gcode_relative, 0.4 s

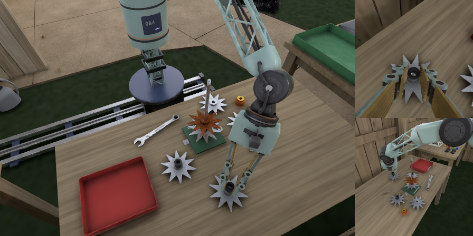R 1197 -95 71, 31 -42 -85, -80 -60 0, 26. Camera 1362 -327 741, -58 21 -79, 39 92 -4

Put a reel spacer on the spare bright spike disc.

G91 G1 X1.1 Y-0.1 Z-10.0 A0.0 B0.0 C0.0 S16.0
